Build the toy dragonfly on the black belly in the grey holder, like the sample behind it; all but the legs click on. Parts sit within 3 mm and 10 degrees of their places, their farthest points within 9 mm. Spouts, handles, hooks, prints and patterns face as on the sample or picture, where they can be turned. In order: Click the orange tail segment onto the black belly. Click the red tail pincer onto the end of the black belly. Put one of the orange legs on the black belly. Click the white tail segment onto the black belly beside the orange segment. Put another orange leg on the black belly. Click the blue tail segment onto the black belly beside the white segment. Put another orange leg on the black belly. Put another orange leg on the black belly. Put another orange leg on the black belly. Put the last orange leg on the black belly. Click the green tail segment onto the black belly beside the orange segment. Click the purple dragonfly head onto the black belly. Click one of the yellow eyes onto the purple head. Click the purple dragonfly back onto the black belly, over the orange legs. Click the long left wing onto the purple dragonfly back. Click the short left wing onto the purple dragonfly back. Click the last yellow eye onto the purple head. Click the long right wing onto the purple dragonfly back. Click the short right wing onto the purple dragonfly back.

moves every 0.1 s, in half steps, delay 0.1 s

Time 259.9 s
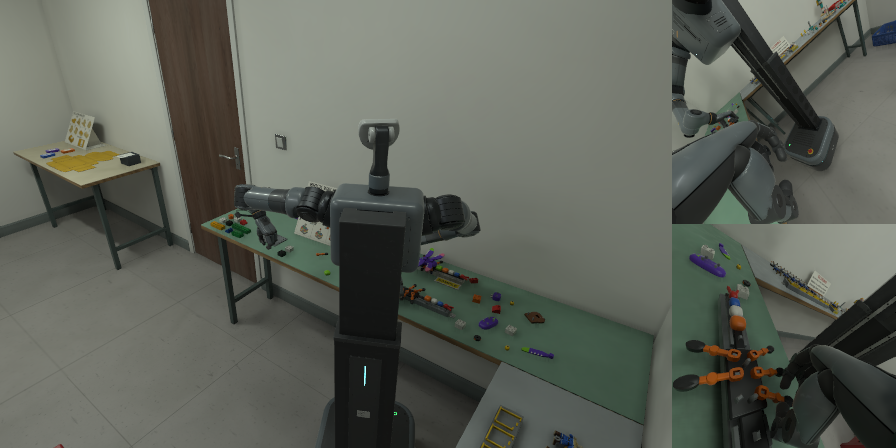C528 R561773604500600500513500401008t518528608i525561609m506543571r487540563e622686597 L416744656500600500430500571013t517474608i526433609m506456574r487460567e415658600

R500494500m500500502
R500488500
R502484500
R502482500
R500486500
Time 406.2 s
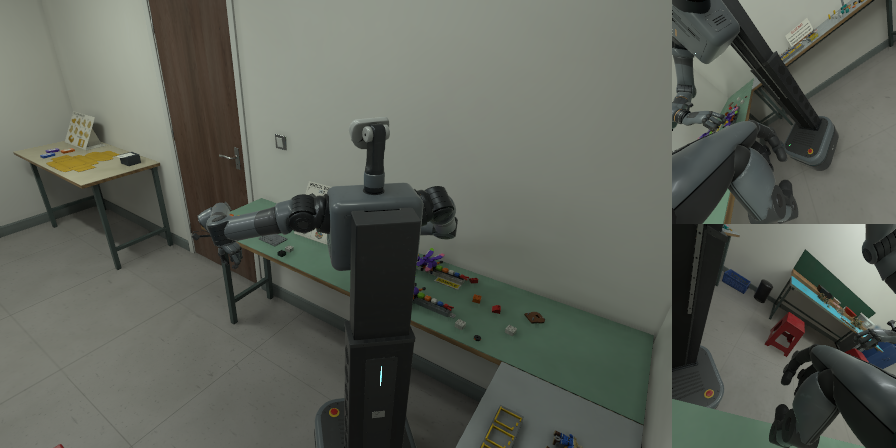C528 R505750622500600499420499439015t517525608i526568609m506544575r487541567e606696611 L382744610500600500410500543013t517474608i526433609m506456575r487459567e402671557

B500500586
B500500584
B500500582
B500500579
B500500575
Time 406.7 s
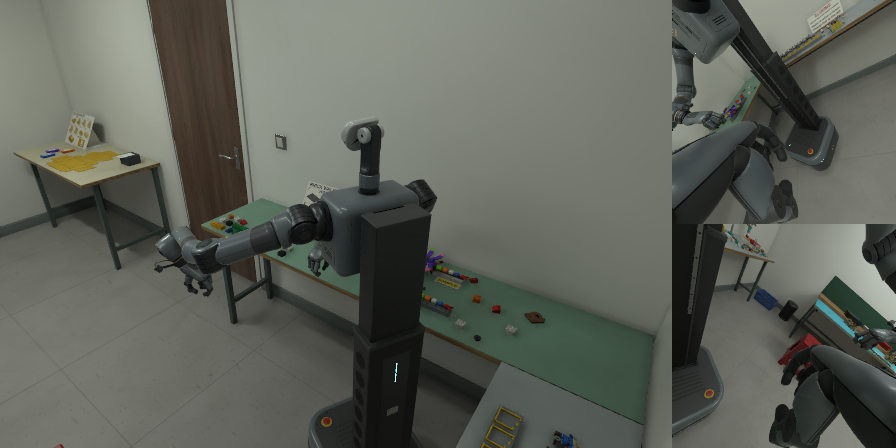C528 R479750610500600499443500418015t517525608i526568609m506544575r487541567e579696631 L366744561500600500401500513013t517474608i526433609m506456575r487459567e402671516

B500500572
B500500568
B500500563
L502500502 B500500557
B500500552
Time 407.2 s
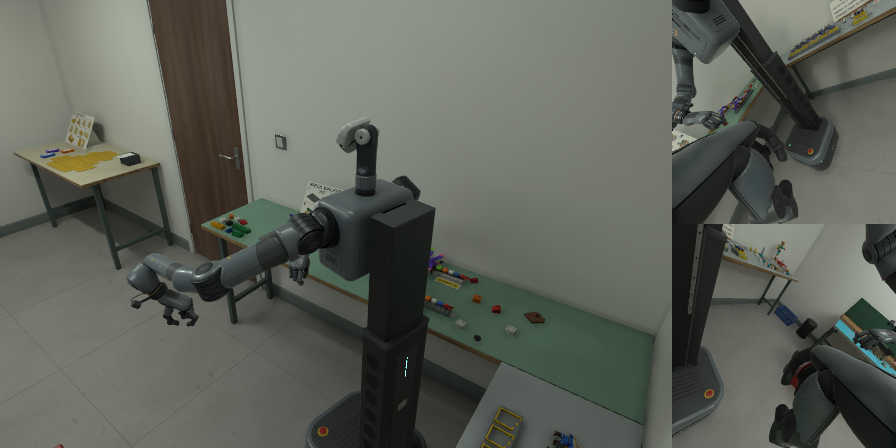C528 R461750595500600500466500406015t517525608i526568609m506544575r487541567e552696641 L364744519500600500401500488013t517474608i526433609m506456575r487459567e411671484

B500500546
L500498502 B500500541
B500500534
B500500528
R502500502 L500500502 B500500520
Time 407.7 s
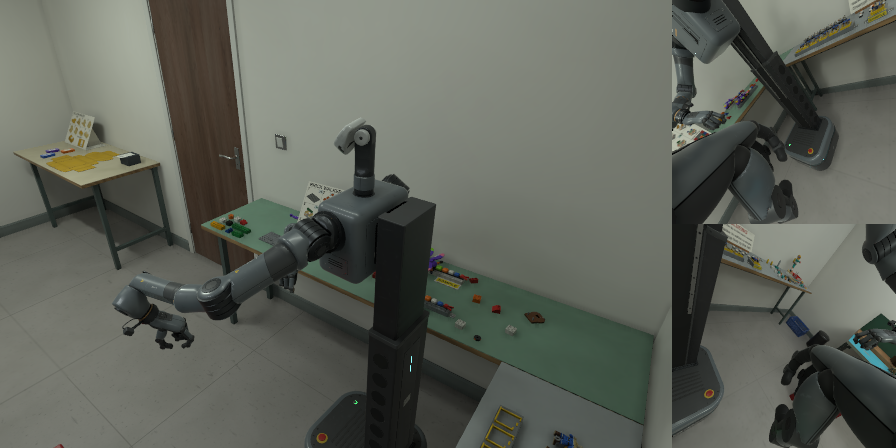C528 R453750584500600500481500402015t517525608i526568609m506544575r487541567e534696643 L369744494500600500404500472013t517474608i526433609m506456575r487459567e421671465

B500500514
L500500504
hold
hold
hold
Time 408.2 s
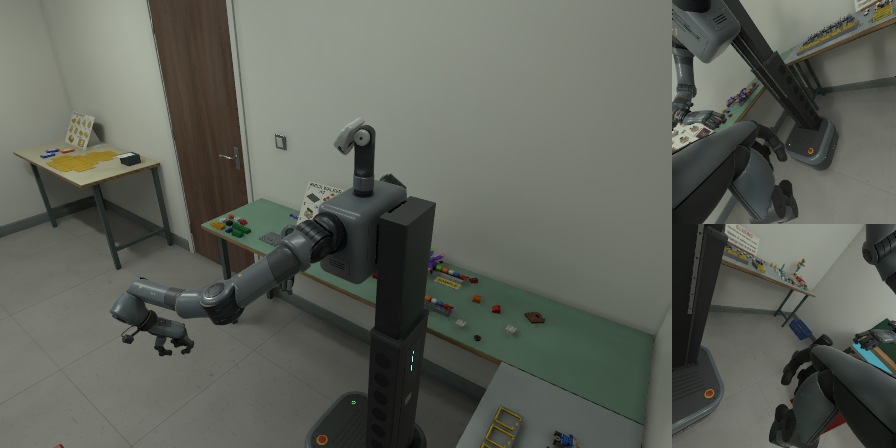C528 R451750582500600500484500401015t517525608i526568609m506544575r487541567e529696644 L370744489500600500405500469013t517474608i526433609m506456575r487459567e424671461

hold
hold
B502500500
B506500500
B512500500
B518500500
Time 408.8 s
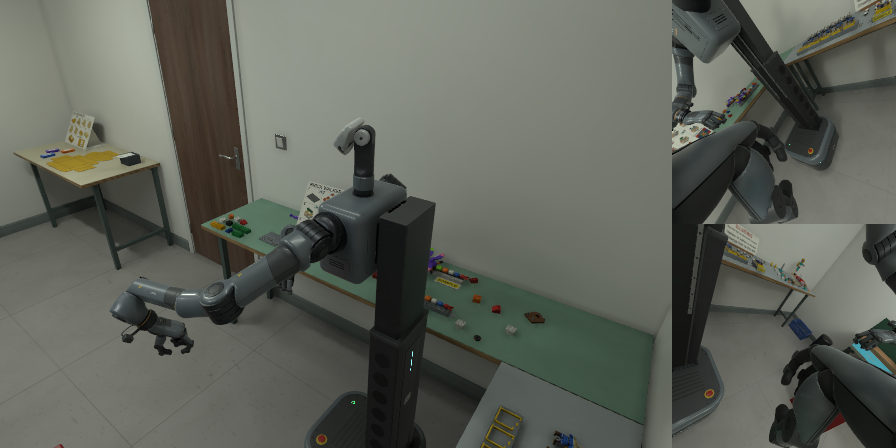C528 R451750582500600500484500401015t517525608i526568609m506544575r487541567e528696644 L369744489500600500405500469013t517474608i526433609m506456575r487459567e423671461

B525500500
B531500500
B536500500
B541500499
B546500499
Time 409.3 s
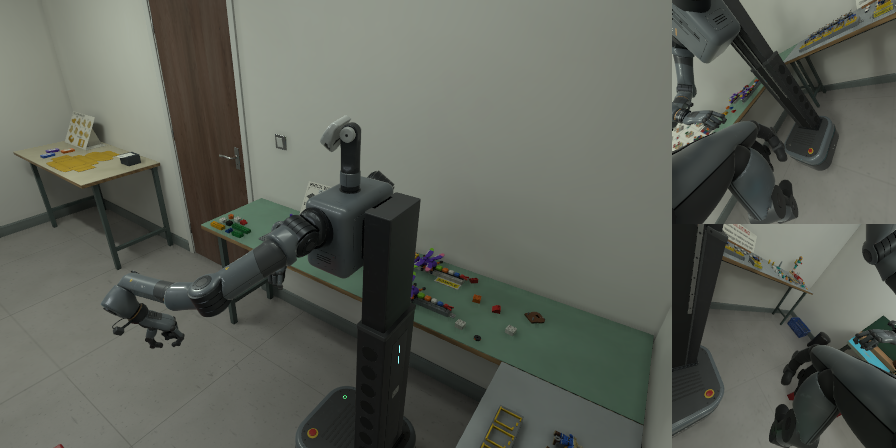C528 R440750591500600500484500401015t517525608i526568609m506544575r487541567e517696653 L358744498500600500405500469013t517474608i526433609m506456575r487459567e412671470

B551500499
B556500499
B560500499
B563500499
B566500499
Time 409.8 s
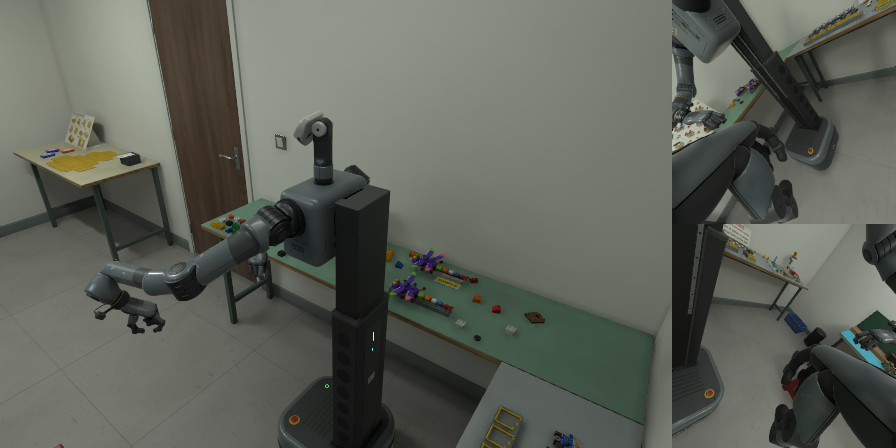C528 R417750608500600500484500401015t517525608i526568609m506544575r487541567e495696670 L336744516500600500405500469013t517474608i526433609m506456575r487459567e389671487

B569500499
B571500499
B573500499
B574500498
B574500498
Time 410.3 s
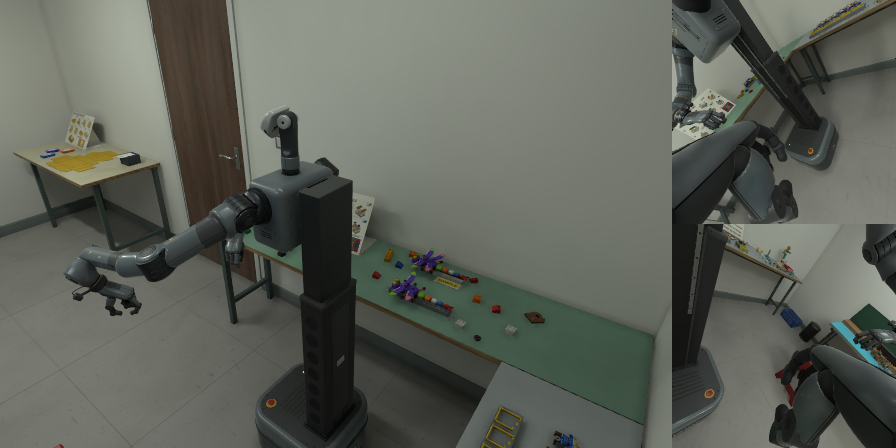C528 R388750631500600500483500401015t517525608i526568609m506544575r487541567e466696693 L306744539500600500405500470013t517474608i526433609m506456575r487459567e360671511

B574500499
B574500499
B573500499
B571500499
B570500499
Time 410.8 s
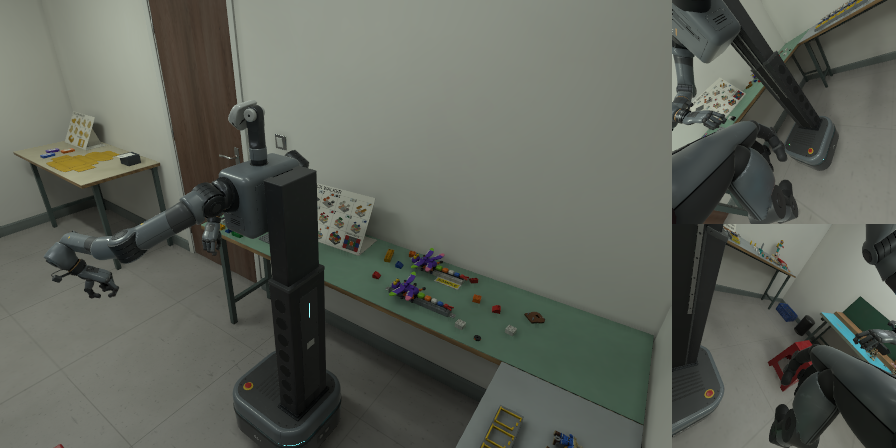C528 R357750656500600499483499401015t517525608i526568609m506544575r487541567e435696717 L274744565500600500405500470013t517474608i526433609m506456575r487459567e328671536

B567500499
B564500499
B561500499
B557500499
B553500499
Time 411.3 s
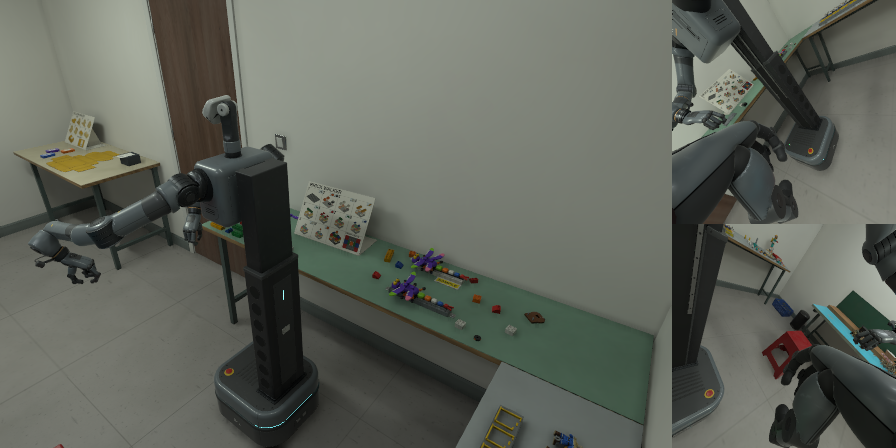C528 R326750680500600499483499402015t517525608i526568609m506544575r487541567e403696743 L244745589500600500404500471013t517474608i526433609m506456575r487459567e295671562

B548500499
B543500499
B537500499
B532500499
B526500500
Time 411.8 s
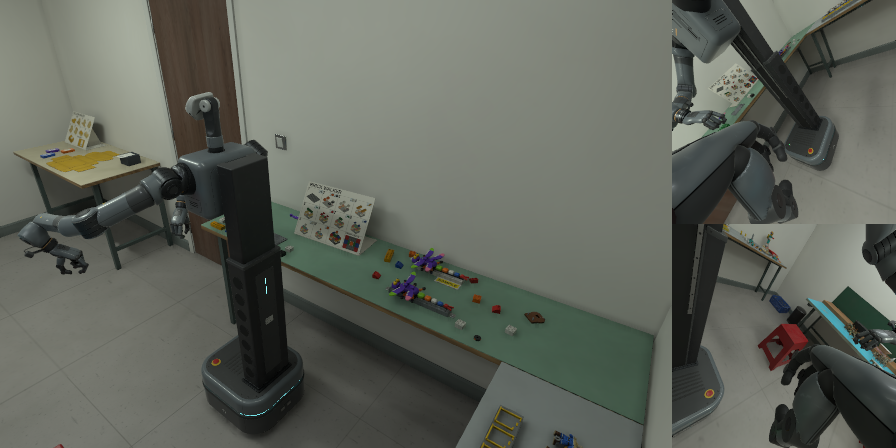C528 R309750694500600499482499402015t517525608i526568609m506544575r487541567e388696755 L226745603500600500404500471013t517474608i526433609m506456575r487459567e280671574

B521500500
B515500500
B508500500
B502500499
B500500494
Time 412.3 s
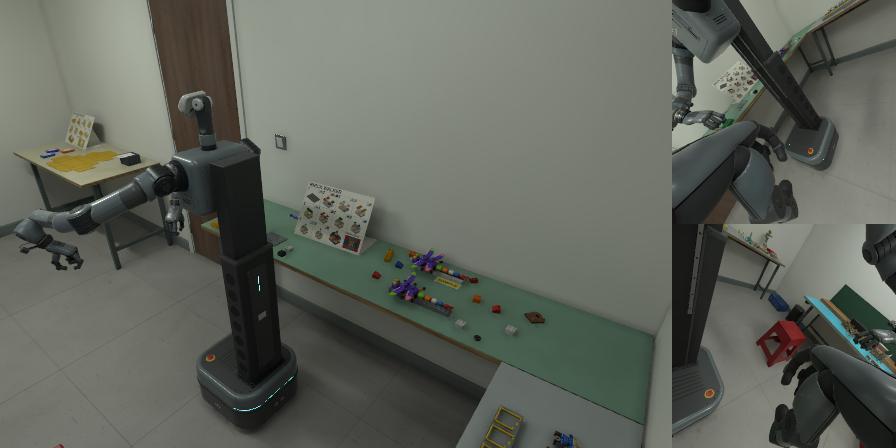C528 R301750701500600499482499402015t517525608i526568609m506544575r487541567e381696761 L218745610500600500404500471013t517474608i526433609m506456575r487459567e272671580

B500500485
B500500474
L498500506 B500500464
R500500504 B500500456
B500500449
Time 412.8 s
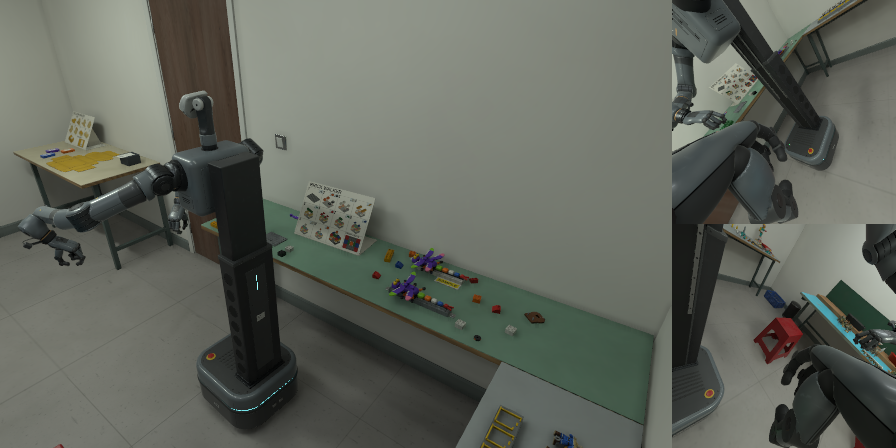C528 R305750705500600500476500403015t517525608i526568609m506544575r487541567e388696761 L216745620500600500403500477013t517474608i526433609m506456575r487459567e267671587

B500500442
R502500500 B500500436
L500500502 B500500430
L500500504 B500500425
R502500502 B500500421
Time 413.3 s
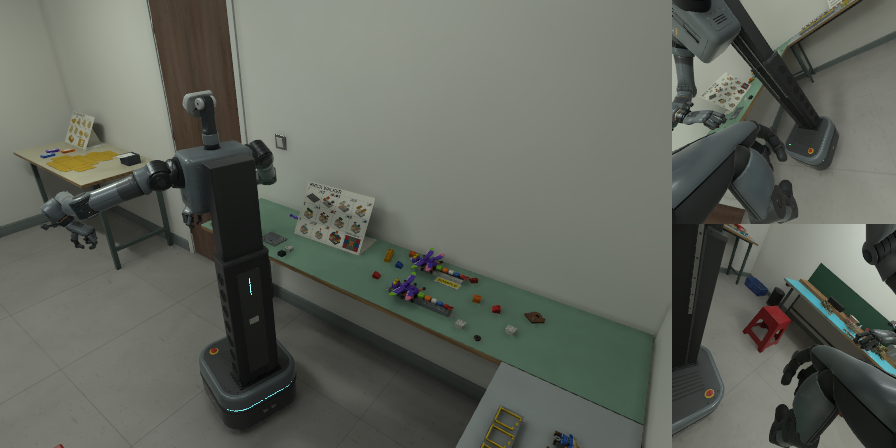C528 R321750722500600500453500412015t517525608i526568609m506544575r487541567e417696754 L213745661500600500400500502013t517474608i526433609m506456575r487459567e254671621

B500500418
B500500416
B500500416
B500500416
B500500418
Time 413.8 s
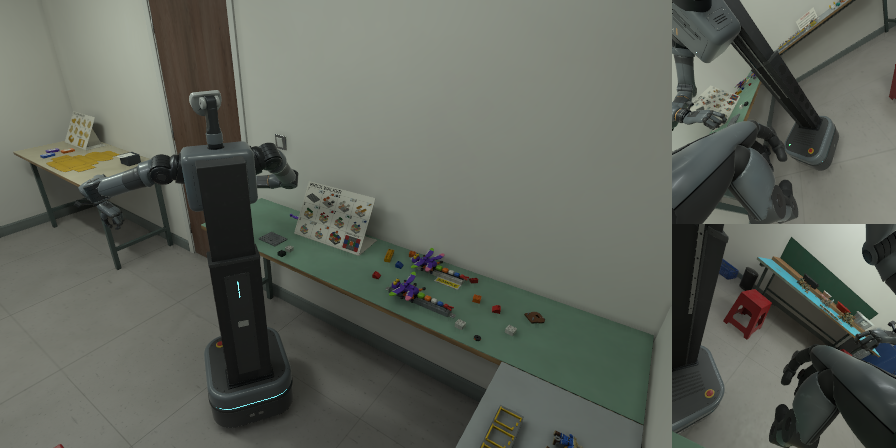C528 R342750735500600499430499428015t517525608i526568609m506544575r487541567e441696741 L222744706500600500404500529013t517474608i526433609m506456575r487459567e250671652

B500500420
B500500424
B500500429
B500500435
B500500442
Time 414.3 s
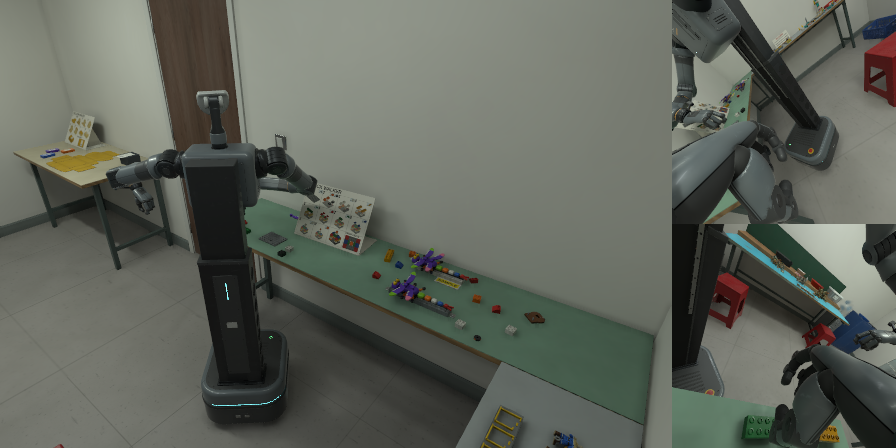C528 R367750742500600500413499451015t517525608i526568609m506544575r487541567e464696719 L244744749500600500417500555013t517474608i526433609m506456575r487459567e255671689

B500500449
L498500498 B500500457
R498500500 B500500465
B500500474
L498500498 B500500483
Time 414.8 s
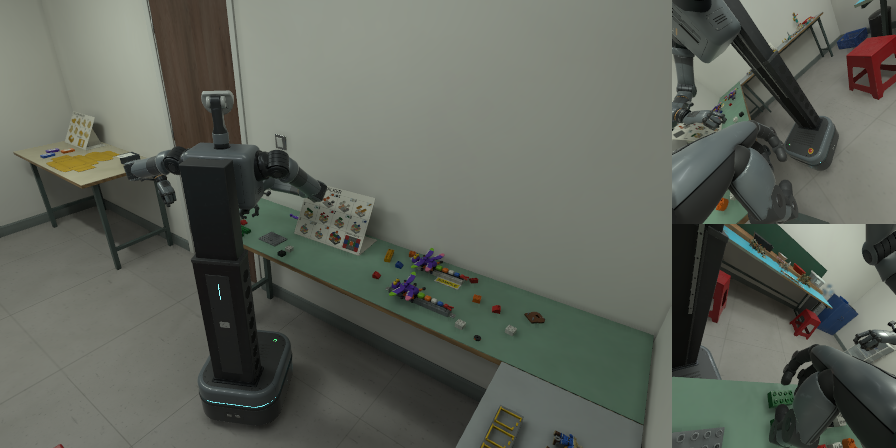C528 R384750742499600500405499468015t517525608i526568609m506544575r487541567e475696703 L264744771500600500428500570013t517474608i526433609m506456575r487459567e264671710

R498500498 L496500496
L498500498
hold
hold
hold
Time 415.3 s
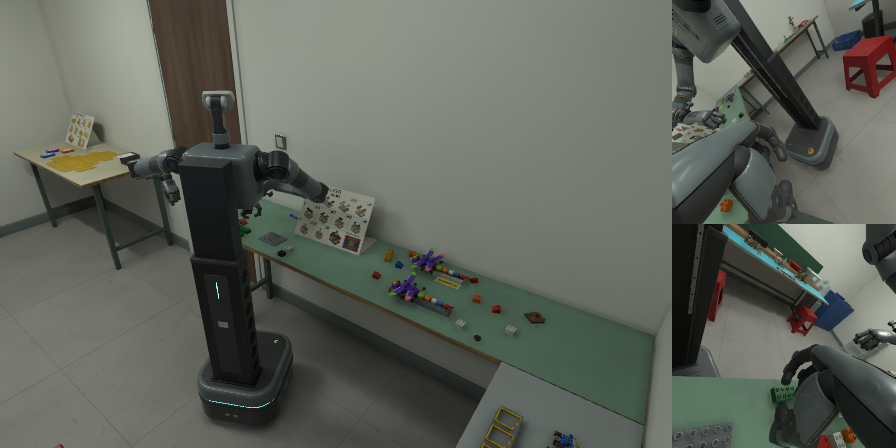C528 R386750742500600500404500471015t517525608i526568609m506544575r487541567e476696700 L267744774500600500430500572013t517474608i526433609m506456575r487459567e266671713

hold
R508500510500484500500
R514500520500466500500
R520500530500450500500
R526500538500440500500
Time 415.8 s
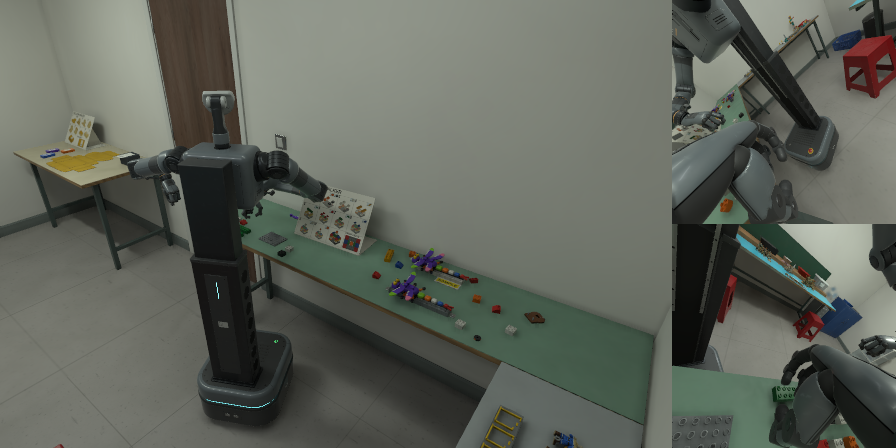C528 R388750744500600500409499459015t517525608i526568609m506544575r487541567e474695703 L267744774500600500430500572013t517474608i526433609m506456575r487459567e266671713

R531500544500432500500
R533500546500426500500
R533500546502422500500
R533500548502422500500
R533500548500422498500
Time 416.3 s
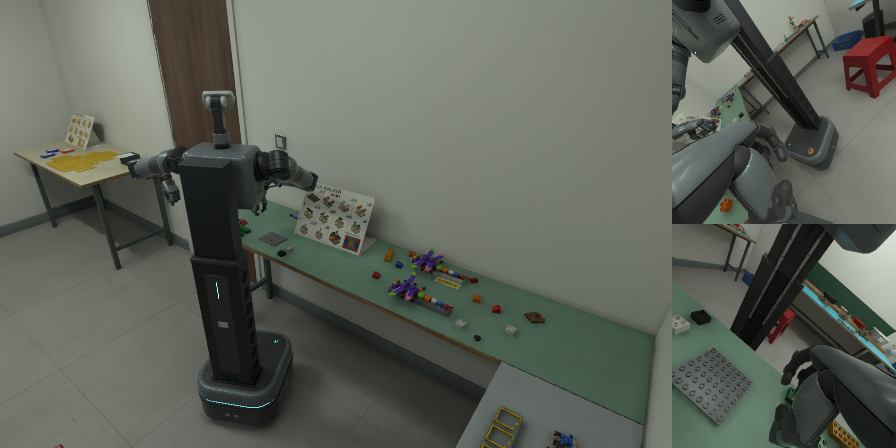C528 R396750755499600499451499413015t517525608i526568609m506544575r487541567e462687718 L267744774500600500430500572013t517474608i526433609m506456575r487459567e266671713

R535500548500422498500
R535500546502422500500
R533500546502422500500
R533500546502422500500
R535500548502420500500
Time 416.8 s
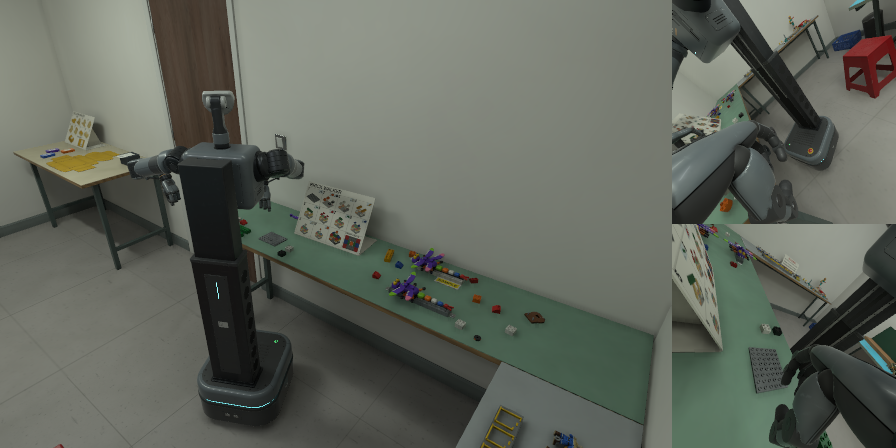C528 R405750768500600499521499402015t517525608i526568609m506544575r487541567e446677729 L267745774500600500430500572013t517474608i526433609m506456575r487459567e266671713

R535500548502420500500
R535500546502422498500
R533502546502422500500
R533502546500422500500
R535500546500422500500
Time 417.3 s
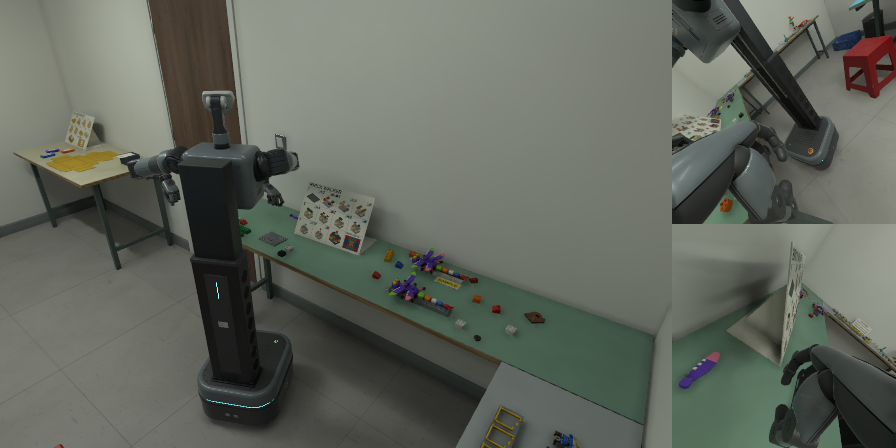C528 R414750780500600500581500441015t517525608i526568609m506544575r487541567e442669732 L267745774500600500430500572013t517474608i526433609m506456575r487459567e266671713

R535500546500422500500
R535502546500422500500
R535506546500422502500
R533512546500424502500
R533518546502424500500
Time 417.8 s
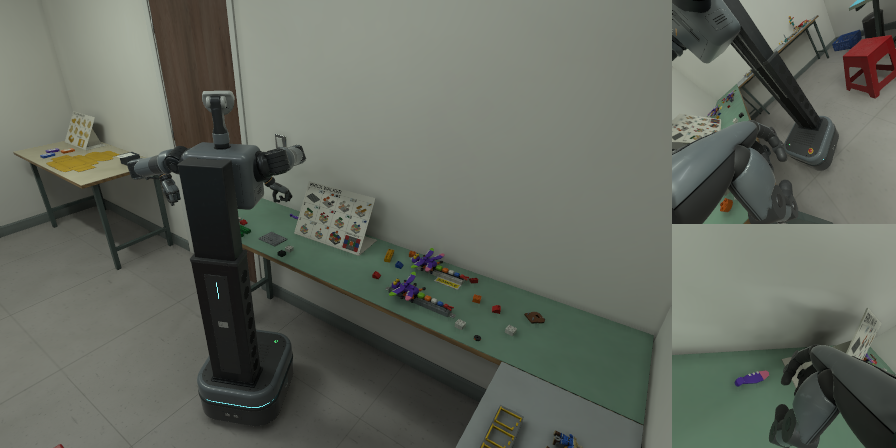C528 R423751793500600499600500510015t517525608i526568609m506544575r487541567e450661733 L267745774500600500430500572013t517474608i526433609m506456575r487459567e266671713

R533532546502424500500
R533546544500426502500
R526566534500438502500
R520578526500454502500
R510576514502474502500
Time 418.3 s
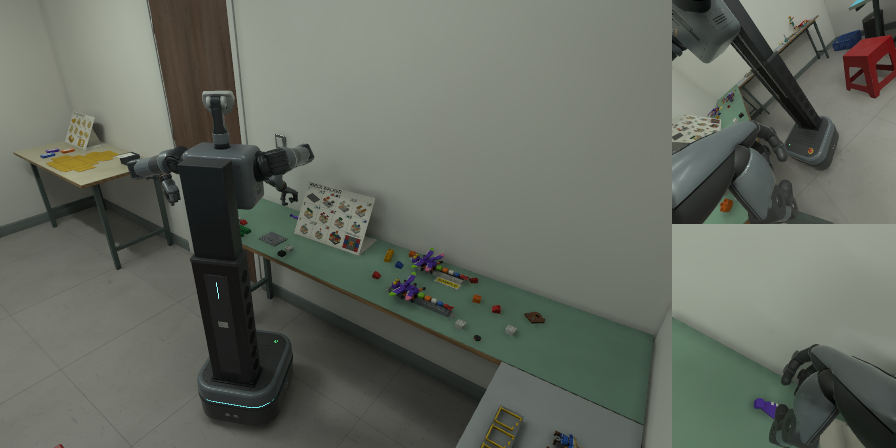C528 R431761804501600499572500570015t517525608i526568609m506544575r487541567e459661731 L267744774500600500430500572013t517474608i526433609m506456575r487459567e266671713

R504560508502490502500
R500538502
R500518500502500500500
hold
hold
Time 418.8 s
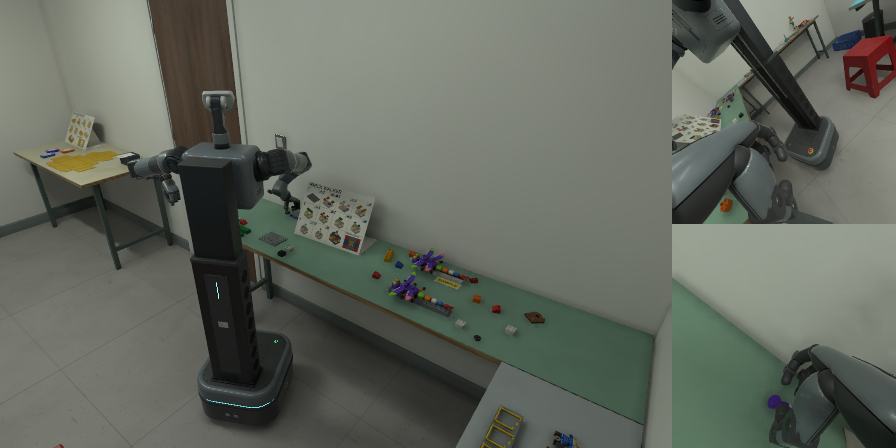C528 R433775807500600500562500578015t517525608i526568609m506544575r487541567e456670729 L267745774500600500430500572013t517474608i526433609m506456575r487459567e266671713

hold
R500510498500498502500
R498520498500496502500
R500522498
R500516500
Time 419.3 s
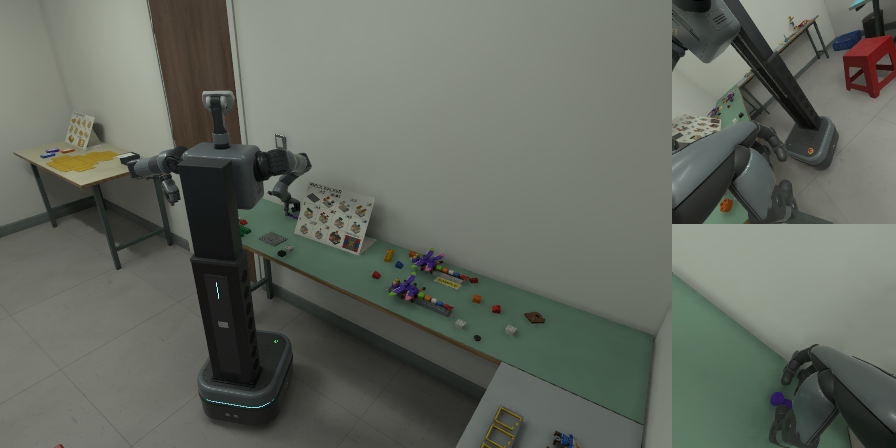C528 R433777806499600500561500579015t517525608i526568609m506544575r487541567e455671729 L267745774500600500430500572013t517474608i526433609m506456575r487459567e266671713

R500512500
R500510500
R500510500
R500510500
hold
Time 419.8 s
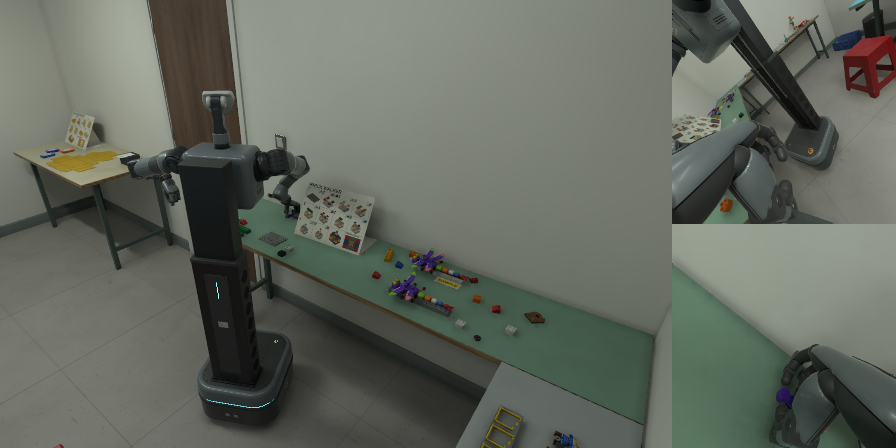C528 R433780806499600500561500579015t517525608i526568609m506544575r487541567e453674728 L267745774500600500430500572013t517474608i526433609m506456575r487459567e266671713

hold
hold
R500496498t500505500i500496500
R500486498
Ri500495500
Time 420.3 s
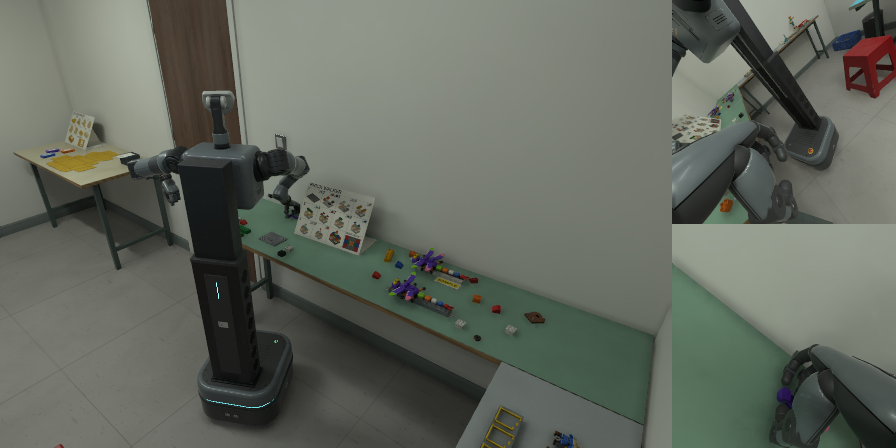C528 R433780806499600500561500579014t517526607i526567609m506544575r487541567e453674728 L267745774500600500430500572013t517474608i526433609m506456575r487459567e266671713

Ri500496500
R500498498i500496500
Rt500501500i500496500
Rt500502500i500496500
Rt500503500i500496500
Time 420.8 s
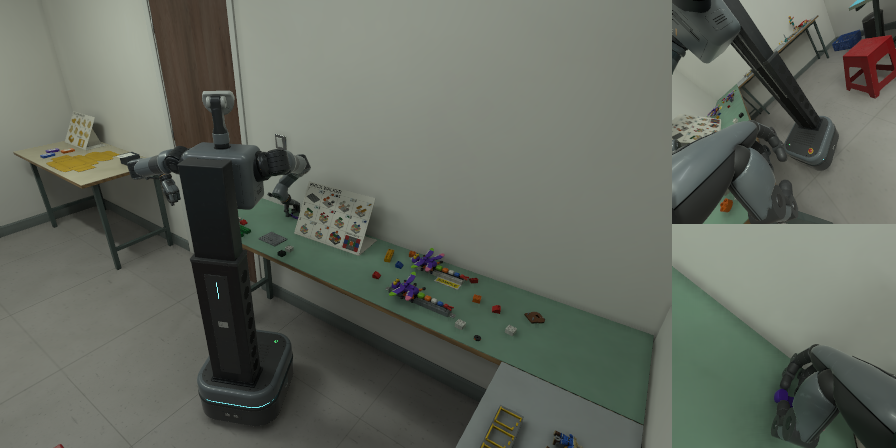C528 R433779806499600500561500579006t517530607i525560609m506544575r487541567e454673729 L267744774500600500430500572013t517474608i526433609m506456575r487459567e266671713

Rt500503500i500495500
Rt500501499i500499499r500500499
Rt501504498i500496497m500500497r500500497
Rt501508496i499493495
R500496500m500500497r500500497
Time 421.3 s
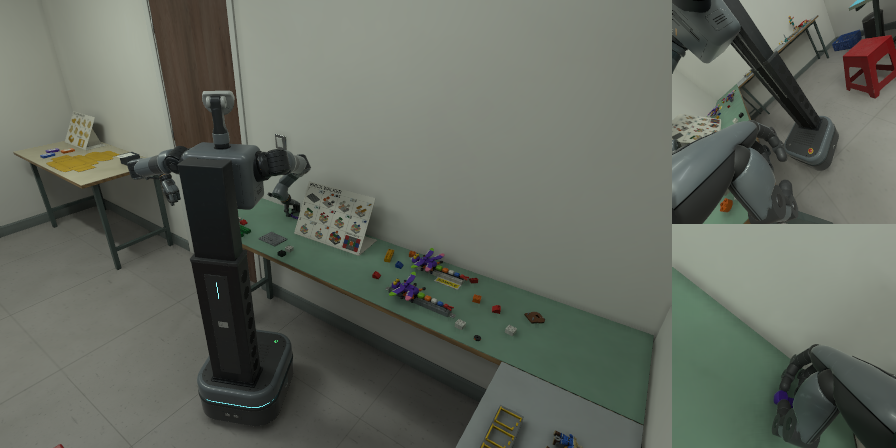C528 R433779806499600500561500579003t517531607i525558609m506544574r487541565e454673729 L267744774500600500430500572013t517474608i526433609m506456575r487459567e266671713

R500474500t501510496i499491495m500500497r500500497
R500448500500498500500m500500497r500500497
R496424492500494500500m500500497r500500497
R490410480500486500500m500500497r500500497
R475406456498468500500
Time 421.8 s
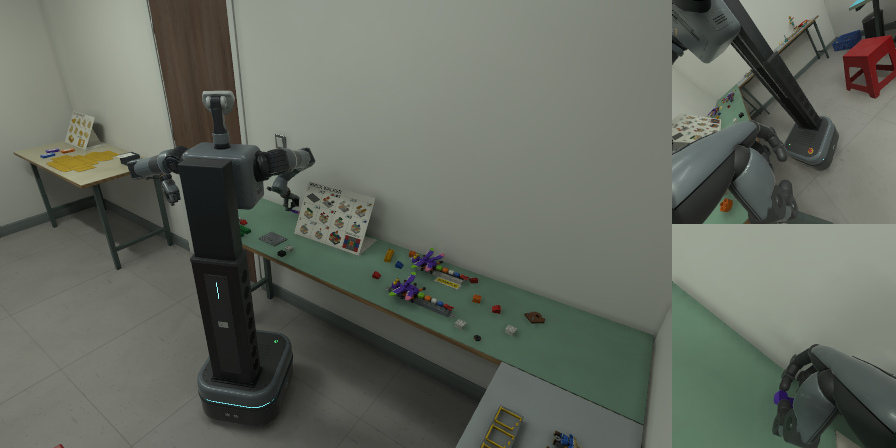C528 R432766805500600501558500581003t517532608i525558609m506544569r487541561e460665730 L267745774500600500430500572013t517474608i526433609m506456575r487459567e266671713

R459414433498448500500m500500497r500501497
R449442413498436500500
R443472403498430500500m500500497r500501498
R441490403498428500500
R443498407500430502500e518472488
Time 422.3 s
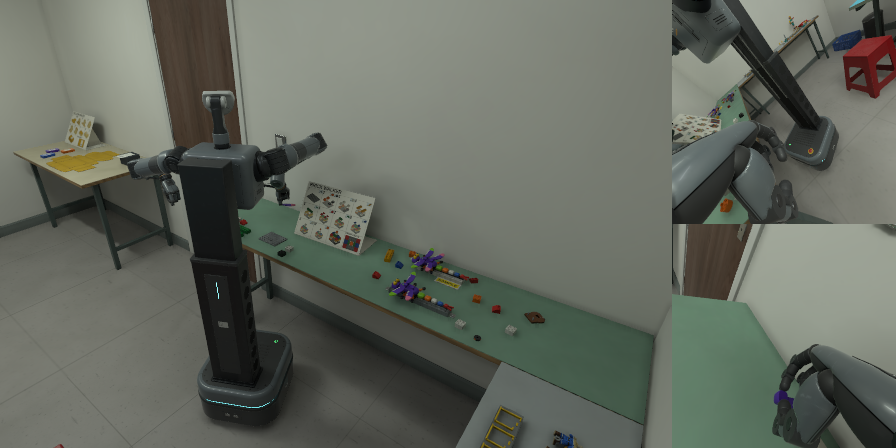C528 R420750785500600500510500600003t517532608i525558609m506544565r487542557e474645725 L267744774500600500430500572013t517474608i526433609m506456575r487459567e266671713

R449500417500436502500m500501498r500501499
R457500427498444500500
R467500444498458500500
R475502458498470500500
R486500478500482502500
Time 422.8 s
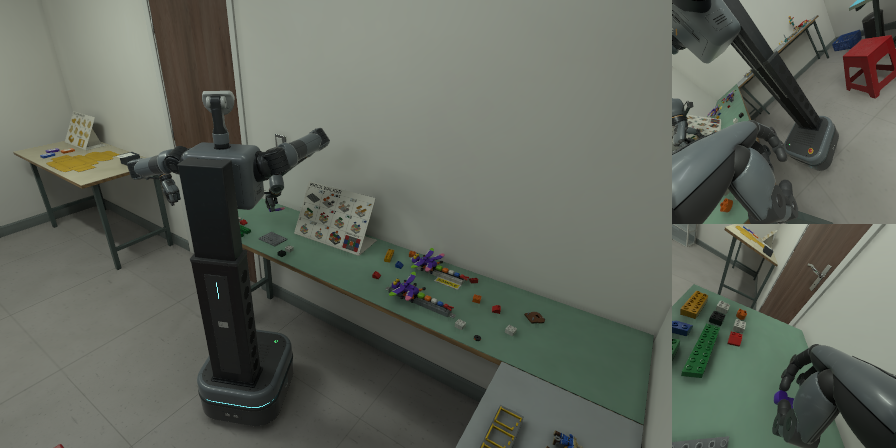C528 R408750766500600500461500592004t517532608i525558609m506545563r486543556e477640723 L267744774500600500430500572013t517474608i526433609m506456575r487459567e266671713

hold
hold
hold
B500500504
B500500512
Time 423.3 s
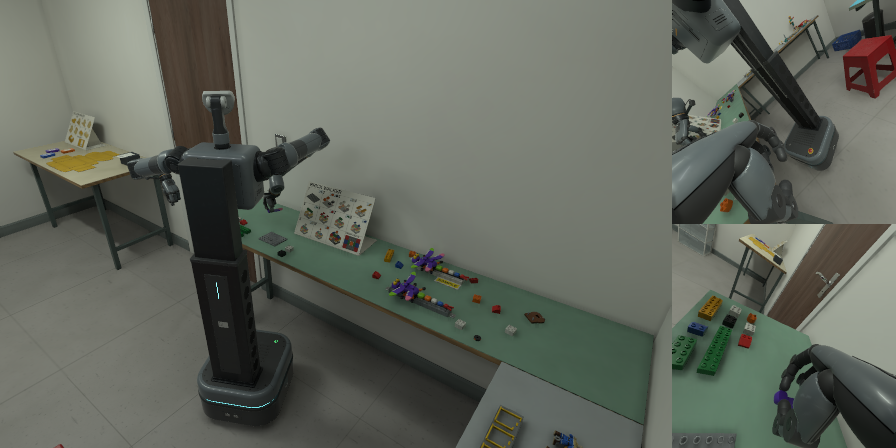C528 R407750764499600500456499590004t517532608i525558609m506545563r486543556e478639723 L267744774500600500430500572013t517474608i526433609m506456575r487459567e266671713

B500500523
R498500500 L498500498 B500500533
B500500541
R496500498 L496500498 B500500549
B500500555
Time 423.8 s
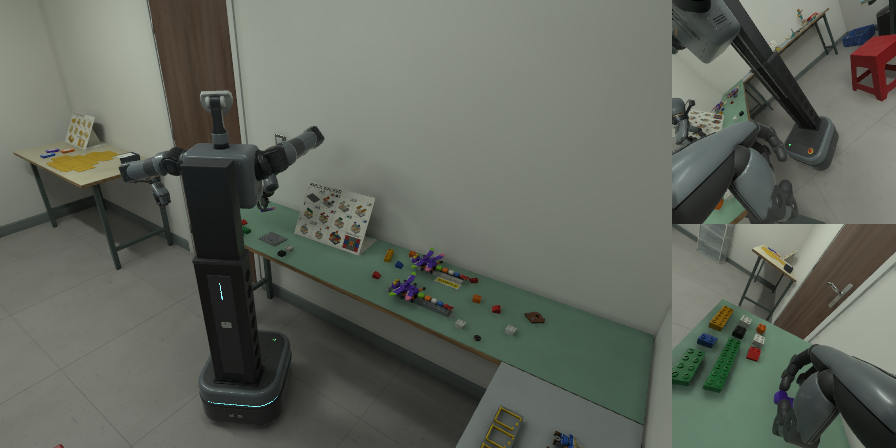C528 R392751767499600500445499583004t517532608i525558609m506545563r486543556e468639735 L252744759500600500422500562013t517474608i526433609m506456575r487459567e259671698

B500500561
L500500498 B500500567
R500498500500500498500 B500500573
R498498500 B500500578
L498500498 B500500580
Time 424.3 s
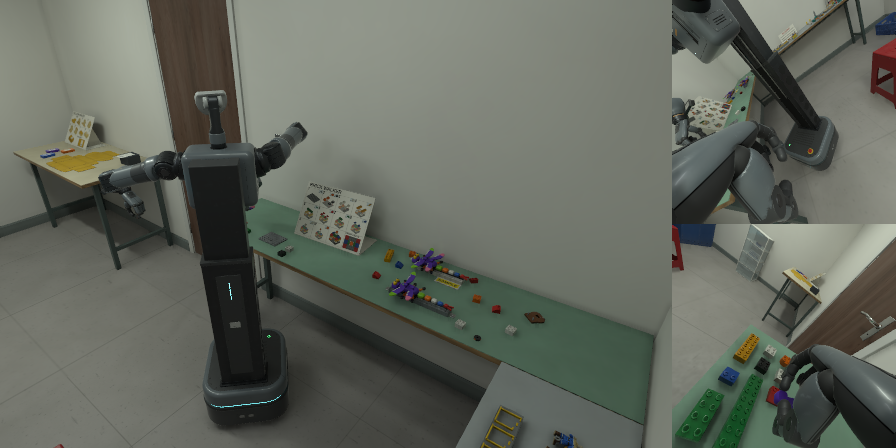C528 R366750767500600500428500569004t517532608i525558609m506545563r486543556e450639751 L232744728500600500410500543013t517474608i526433609m506456575r487459567e252671674

B500500582
B500500584
B500500584
B500500583
B500500581
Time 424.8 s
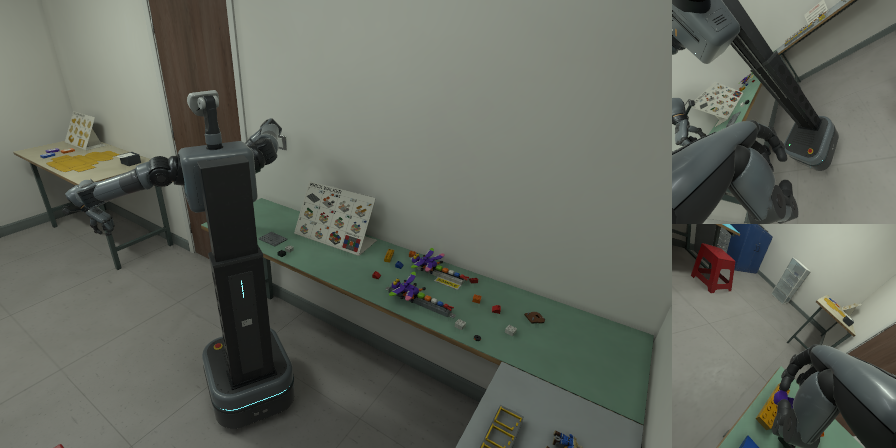C528 R332750758500600500410500544004t517532608i525558609m506545563r486543556e416639768 L215744680500600500401500514013t517474608i526433609m506456575r487459567e251671635

B500500579
B500500575
B500500569
B500500563
B500500556
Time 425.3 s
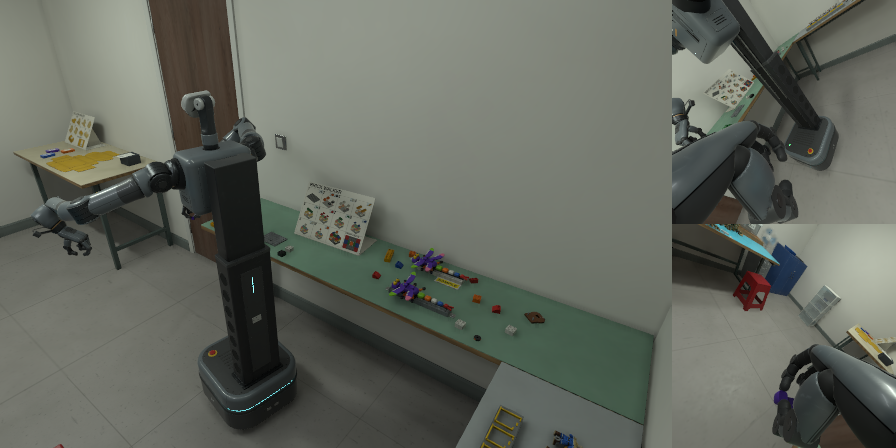C528 R304750741500600500402500517004t517532608i525558609m506545563r486543556e382639774 L214745634500600500401500486013t517474608i526433609m506456575r487459567e261671600

B500500549
R502500502 B500500541
L500500504 B500500533
B500500525
B500500516
